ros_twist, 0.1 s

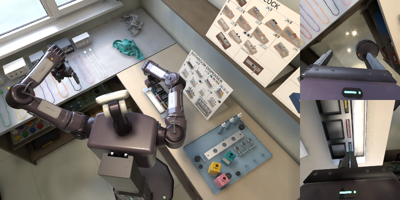R 592 -43 851, 0 0 -100, -62 78 0, 3. L 398 444 1152, 0 0 -100, 0 -100 0, 110. Base. Camera -301 -217 2190, 50 12 -86, 13 -99 -6

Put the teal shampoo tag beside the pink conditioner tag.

right_twist: {linear: {x: -0.003, y: 0.010, z: -0.030}, angular: {x: 0.00, y: 0.00, z: 0.00}}
right_gripper: {position: 0.000}
left_twist: {linear: {x: 0.000, y: 0.000, z: 0.000}, angular: {x: 0.00, y: 0.00, z: 0.00}}
left_gripper: {position: 0.110}
cmd_vel: {linear: {x: 0.000, y: 0.000}, angular: {z: 0.00}}
